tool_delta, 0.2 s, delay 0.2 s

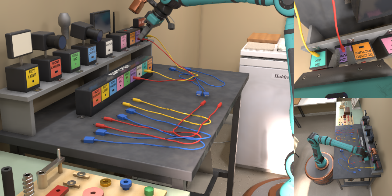R -19 297 1773, -57 79 23, -38 0 -93, 21. Camera 463, 0 32 95, 100 -1 0

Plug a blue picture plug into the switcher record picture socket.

R531482435507497509516
